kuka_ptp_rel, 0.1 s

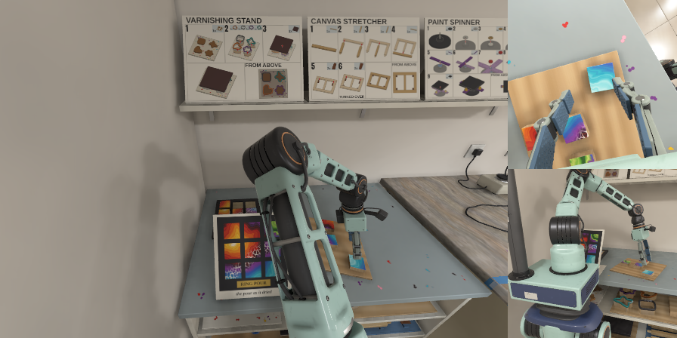R joints -18 51 -61 107 39 45 51, 436 -285 972, -8 -27 -96, -95 31 -1, 68. Torso joints 426. Base. Camera 9 126 1585, 85 -8 -52, -9 -100 0

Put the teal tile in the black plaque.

PTP_REL {A1 1.16, A2 -0.47, A3 0.36, A4 0.97, A5 0.56, A6 -0.78, A7 -0.78}
